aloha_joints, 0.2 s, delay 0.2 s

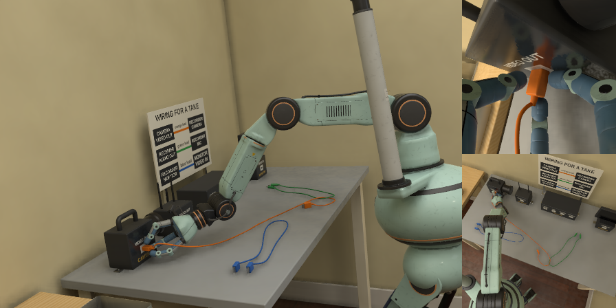R joints -47 72 69 149 40 9, 457 670 46, 35 89 -31, -7 -30 -95, 26, tips 0 -22 146, 18 9 146, -17 11 147. Torso joints 280. Base. Camera -801 1381 587, 75 -64 -20, -66 -74 -12
[-0.817, 1.263, 1.204, 2.605, 0.692, 0.164, 0.18, 0.000, -0.022, 0.146, 0.018, 0.009, 0.146, -0.017, 0.011, 0.147, 0.280, 0.000, 0.000, 0.000]

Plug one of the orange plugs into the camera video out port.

[-0.830, 1.083, 1.398, 2.697, 0.510, -0.093, 0.20, 0.000, -0.022, 0.146, 0.020, 0.012, 0.147, -0.018, 0.012, 0.148, 0.280, 0.000, 0.000, 0.000]
